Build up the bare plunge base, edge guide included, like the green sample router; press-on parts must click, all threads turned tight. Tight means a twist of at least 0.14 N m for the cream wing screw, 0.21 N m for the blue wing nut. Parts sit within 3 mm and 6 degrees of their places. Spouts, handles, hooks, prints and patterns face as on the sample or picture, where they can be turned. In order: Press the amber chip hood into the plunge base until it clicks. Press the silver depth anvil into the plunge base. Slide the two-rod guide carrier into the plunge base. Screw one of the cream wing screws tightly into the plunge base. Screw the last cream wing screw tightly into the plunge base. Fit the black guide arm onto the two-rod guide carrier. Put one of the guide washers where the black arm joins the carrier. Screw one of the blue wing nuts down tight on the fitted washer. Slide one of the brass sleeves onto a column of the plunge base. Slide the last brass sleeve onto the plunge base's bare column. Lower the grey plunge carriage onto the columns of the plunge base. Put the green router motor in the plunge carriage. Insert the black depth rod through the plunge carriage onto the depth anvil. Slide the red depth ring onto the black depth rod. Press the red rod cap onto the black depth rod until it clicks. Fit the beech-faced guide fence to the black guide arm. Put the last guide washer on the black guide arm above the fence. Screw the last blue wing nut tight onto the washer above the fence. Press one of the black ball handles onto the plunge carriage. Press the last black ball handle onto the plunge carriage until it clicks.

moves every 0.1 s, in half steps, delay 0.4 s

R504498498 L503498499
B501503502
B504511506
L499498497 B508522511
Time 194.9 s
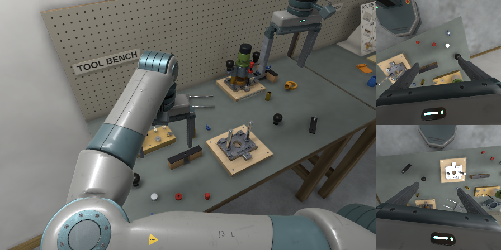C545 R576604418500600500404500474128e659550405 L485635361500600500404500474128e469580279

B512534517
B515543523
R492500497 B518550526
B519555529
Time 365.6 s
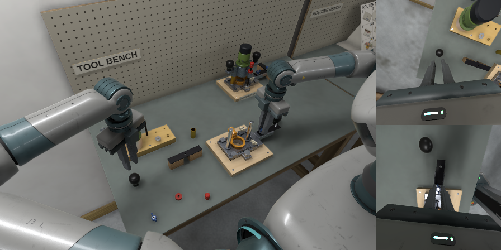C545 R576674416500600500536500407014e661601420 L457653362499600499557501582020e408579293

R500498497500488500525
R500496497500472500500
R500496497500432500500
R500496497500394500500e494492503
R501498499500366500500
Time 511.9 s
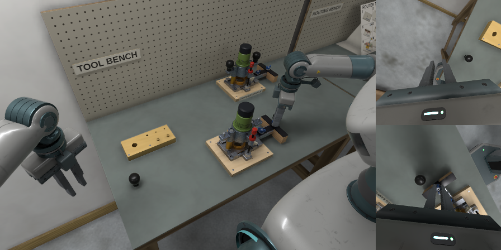C545 R591672425500600500470500404014e675605412 L425647338500600500553500585026e404591256

R500500497499592499500
R500500497499630499500
R500500497499642499500
R500500497499646499500e497502503
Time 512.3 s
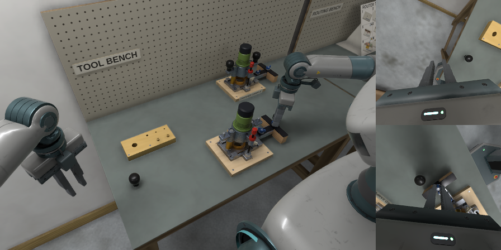C545 R591672425499600500470500405014e675606412 L425647338500600500553500585026e404591256

R500500497499648499500
R500500500499648499500
R500500500499648499500
R500500500500648500500e497498503
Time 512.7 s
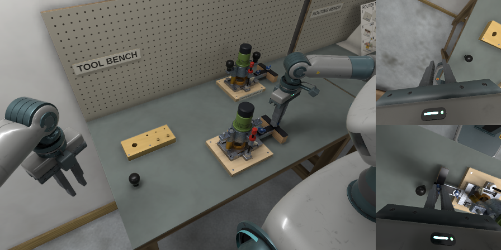C545 R591672425500600500411500455014e675606412 L425647338500600500553500585026e404591256

R501500499500648500500
R501500499500650500500
R501500499499650499500
R501500499500648500500
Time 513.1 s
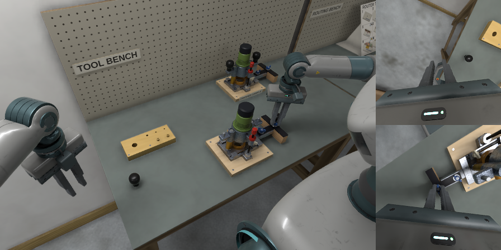C545 R591672425500600500403500526014e675606412 L425647338500600500553500585026e404591256

R501500499500648500500e500502500
R501500499500648500500
R501500499499648499500
R501500499499648499500
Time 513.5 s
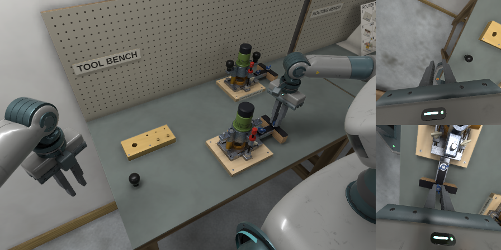C545 R591672425500600500464500593014e675606412 L425647338500600500553500585026e404592256

R501500499500648500500e499502501
R501500499500650500500
R501500499500650500500
R501500499499648499500e497498503
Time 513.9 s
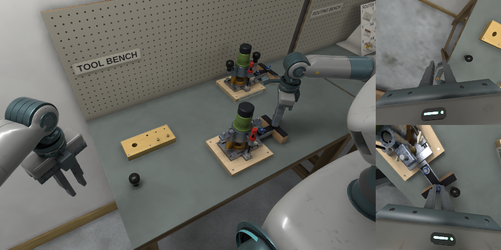C545 R591672425500600500545501589014e675607412 L425647338500600500553500585026e404591256

R501500499499648499500
R500500497499648499500
R500500497500648500500
R500500497500648500500
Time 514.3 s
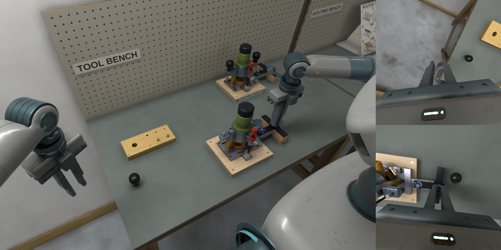C545 R591672425500600500596501526014e675607412 L425647338500600500553500585026e404591256

R500500497499648499500e497498503
R500500497499648499500
R500500497499642499500
R500500497500602500500
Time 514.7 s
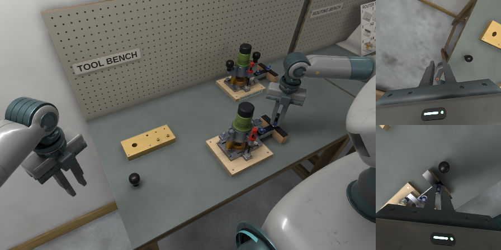C545 R591673425499600500590500455014e675607412 L425647338500600500553500585026e404591256

R500500497500558500500
hold
hold
hold
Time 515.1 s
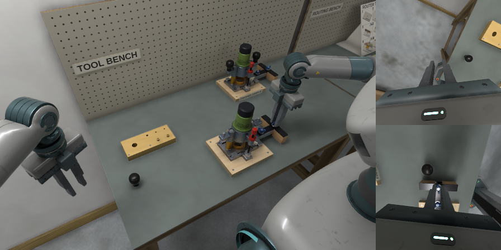C545 R591673425499600500529500404014e675607412 L425647338500600500553500585026e404591256

hold
R500500497500488500525
R500500497500470500500
R500500497500430500500
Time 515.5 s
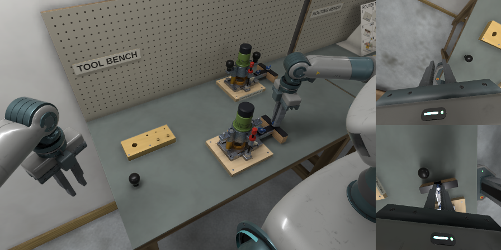C545 R591673425499600500513500401014e675607412 L425647338500600500553500585026e404591256

R501498499500392500500
R501496499500366500500e497496503
R501498499500354500500
R501498499500350500500
R501498499501348501500
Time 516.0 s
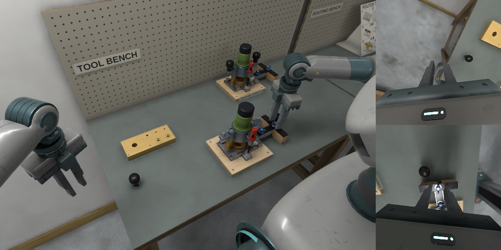C545 R591673425500600500527500404039e675607412 L425647338500600500553500585026e404591256

R501498499501348501500e500498500
R501498499501348501500
R501498499500348500500
R501500499500350500500e497496503
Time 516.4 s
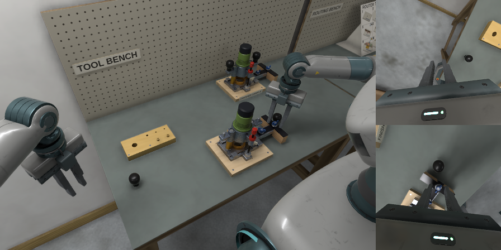C545 R591673425500600499592500460039e675607412 L425647338500600500553500585026e404591256

R501498499500350500500
R501498499500348500500
R501498499500348500500
R501498499499348501500e499496501
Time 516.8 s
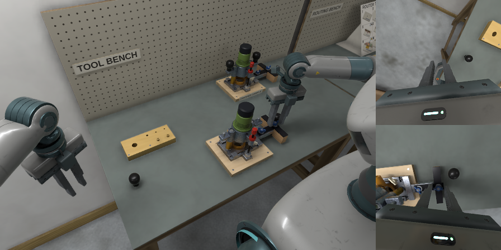C545 R591673425500600500594500534039e675607412 L425647338500600500553500585026e404591256

R501498499499348501500
R501498499499348501500
R501498499501348501500
R500498497501350501500e499496501
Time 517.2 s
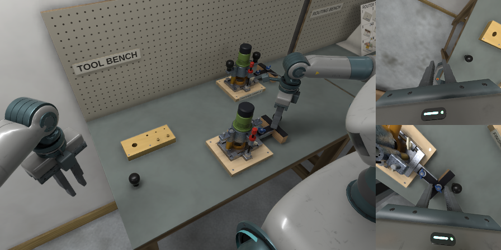C545 R591673425500600500537500593039e675606413 L425647338500600500553500585026e404591256

R500500497500350500500
R501498499500348500500
R500498500500348500500
R501498499500348500500
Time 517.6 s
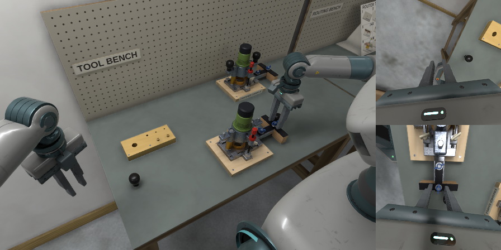C545 R591673425500600500454500589039e675606412 L425647338500600500553500585026e404591256

R501500499500348500500e497494503
R501500499500348500500
R501498499500348500500
R501498499500348500500
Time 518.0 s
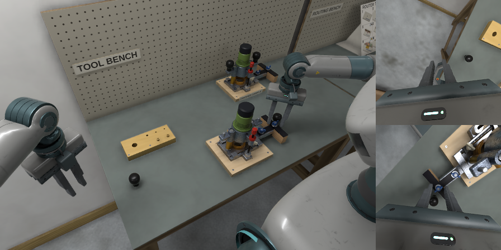C545 R591673425500600500401500513039e675606412 L425647338500600500553500585026e404591256

R501498499500350500500
R501498499500382500500
R500498497500430500500
R500498497500470500500
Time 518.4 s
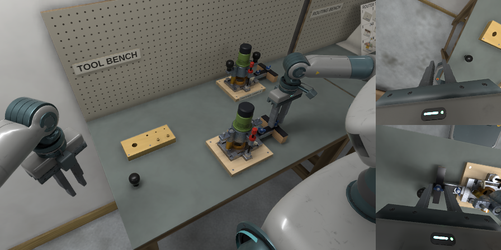C545 R591673425500600500425500434039e675605413 L425647338500600500553500585026e404591256

hold
R501500499
hold
hold
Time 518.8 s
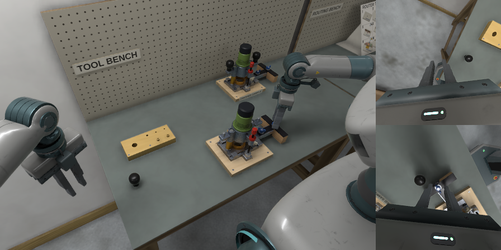C545 R591673425500600500476500403039e675606413 L425647338500600500553500585026e404591256

hold
R501498499500510500461
R501498499500526500500e499496501
R501498499500564500500
R500498497500602500500
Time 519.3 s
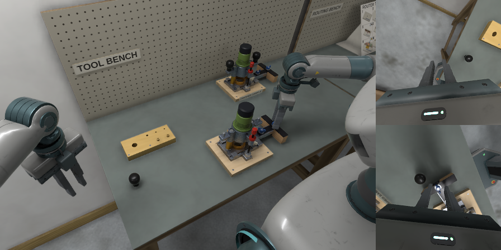C545 R591673425500600500478500402039e675606413 L425647338500600500553500585026e404591256

R500498497500628500500
R500498497500642500500e499500501
R501498499500646500500
R501498499501648499500
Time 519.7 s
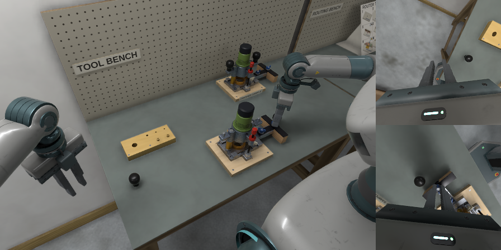C545 R591673425500600500451500413014e675605413 L425647338500600500553500585026e404591256

R501498499501648499500
R501498499501648499500e499502501
R501498499501648499500
R501498499501648499500
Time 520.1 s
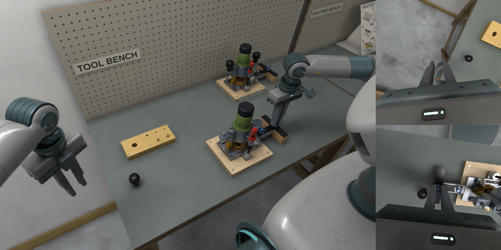C545 R591673424500600499403500474014e675606412 L425647338500600500553500585026e404591256

R501498499501648499500e497496503
R501498499501648499500
R501498499500648497500
R501498499500648497500
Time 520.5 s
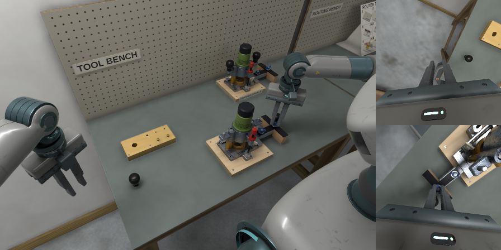C545 R591673424499600499416500554014e675606412 L425647338500600500553500585026e404591256

R501498499500648497500
R501498499500648497500e491500505
R501498499500648497500
R501498499500648497500
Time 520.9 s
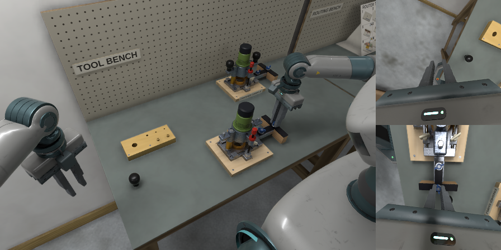C545 R591673425499600499474500596014e675606412 L425647338500600500553500585026e404591256

R501498499499648499500
R501498499499648499500
R501498499499648499500e493500504
R501498499499650499500
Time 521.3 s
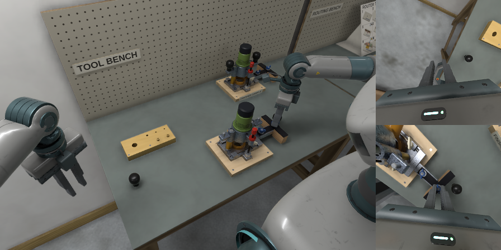C545 R591673425499600500562500578014e675606412 L425647338500600500553500585026e404591256

R501498499499650499500
R500498497499648499500
R500498497499648499500e496500504
R500498497500648500500
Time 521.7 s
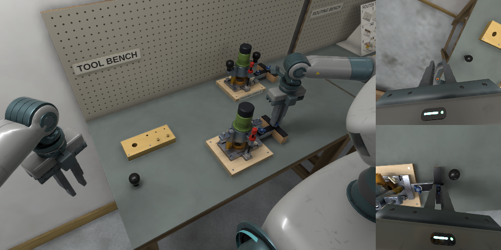C545 R591673425500600500599500517014e675607412 L425647338500600500553500585026e404591256

R500498497500648500500
R500498497500640500500
R500498497499602501500
R500498497500558500500
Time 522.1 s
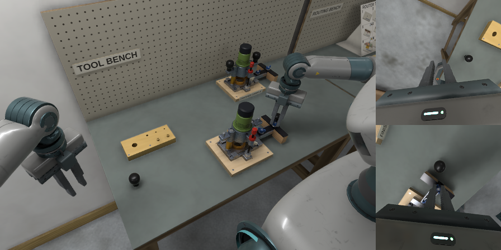C545 R591673425500600500579500438014e675607412 L425647338500600500553500585026e404591256

hold
hold
hold
hold
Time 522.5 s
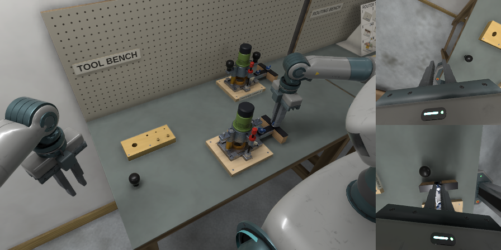C545 R591673425500600500517500401014e675608412 L425647338500600500553500585026e404591256

R500498497499488501525
R500496497499470501500
R501496499499432501500e499492501
R503498500501394501500
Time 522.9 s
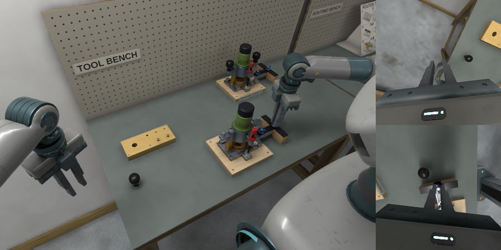C545 R591673425500600500514500401014e675608412 L425647338500600500553500585026e404591256

R503498500501366501500
R501498499501354501500
R501498499501350501500
R501500499500350500500e497494503
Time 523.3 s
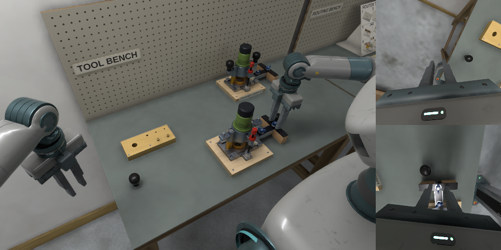C545 R591673424500600499535499406039e675608412 L425647338500600500553500585026e404591256

R501500499500348500500
R501498499501348501500
R501498499501348501500
R501498499501350501500
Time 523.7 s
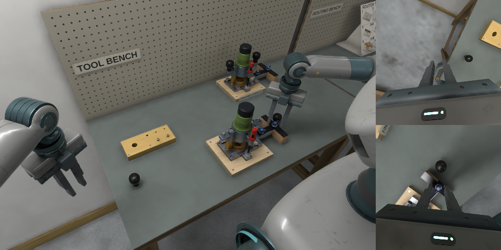C545 R591673425500600500596500471039e675607412 L425647338500600500553500585026e404591256

R501498499501350501500e496500501
R500498497500348500500
R500498497500348500500
R500500497500348500500e497498503
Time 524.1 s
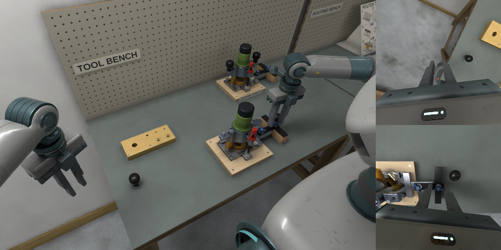C545 R591673425500600500585500553039e675607412 L425647338500600500553500585026e404591256

R501500499501348501500
R501498499501348501500
R501498499500348500500e497496503
R501498499500348500500
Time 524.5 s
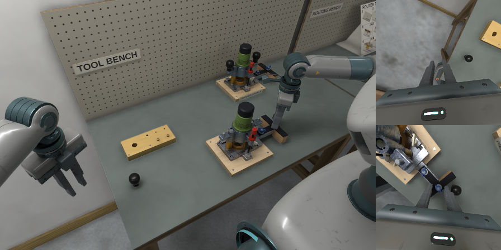C545 R591673424500600500516500599039e675607412 L425647338500600500553500585026e404591256

R500498500500350500500
R501498499500350500500
R501498499500348500500e497496503
R501498499500348500500
